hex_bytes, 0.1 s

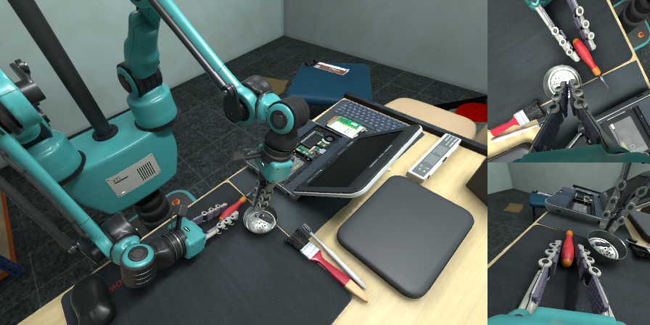R -114 596 393, 62 38 69, 74 0 -67, 30. L -22 551 389, -30 95 -13, -41 0 91, 4. Camera 620, -8 71 70, 99 11 0

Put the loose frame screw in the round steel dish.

800800800800800800BCF7FA7E18728037FD7F8FFF
